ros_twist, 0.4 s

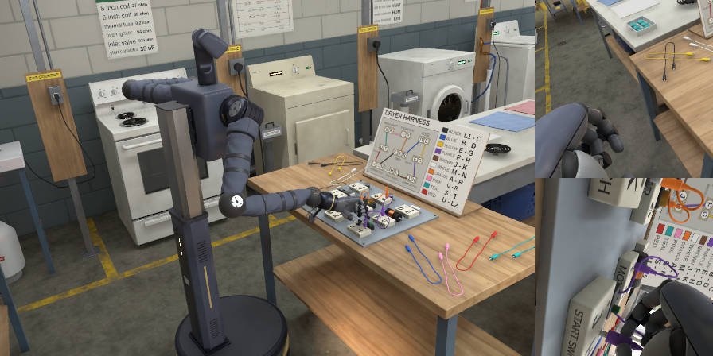R 336 -555 45, 19 -88 -44, 97 24 -5, 0, tips 17 36 106, 18 56 108, 7 46 62, -10 43 56, -22 42 51. L 320 432 271, -6 -33 -94, -99 17 0, 13, tips 17 -27 106, 18 -67 108, 6 -44 74, -10 -40 66, -21 -39 60. Base. Camera -757 -1612 865, 50 78 -38, 82 -57 -8

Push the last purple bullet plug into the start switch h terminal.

right_twist: {linear: {x: -0.004, y: -0.001, z: -0.016}, angular: {x: 0.00, y: 0.00, z: 0.00}}
right_gripper: {position: 0.000}
right_thumb: {thumb_x: 0.000, thumb_y: 0.000, thumb_z: 0.000}
right_index: {index_x: 0.000, index_y: 0.000, index_z: 0.000}
right_middle: {middle_x: 0.000, middle_y: 0.000, middle_z: 0.000}
right_ring: {ring_x: 0.000, ring_y: 0.000, ring_z: 0.000}
right_little: {little_x: 0.000, little_y: 0.000, little_z: 0.000}
left_twist: {linear: {x: 0.000, y: 0.000, z: 0.000}, angular: {x: 0.00, y: 0.00, z: 0.00}}
left_gripper: {position: 0.013}
left_thumb: {thumb_x: 0.000, thumb_y: 0.000, thumb_z: 0.000}
left_index: {index_x: 0.000, index_y: 0.000, index_z: 0.000}
left_middle: {middle_x: 0.000, middle_y: 0.000, middle_z: 0.000}
left_ring: {ring_x: 0.000, ring_y: 0.000, ring_z: 0.000}
left_little: {little_x: 0.000, little_y: 0.000, little_z: 0.000}
cmd_vel: {linear: {x: 0.000, y: 0.000}, angular: {z: 0.000}}
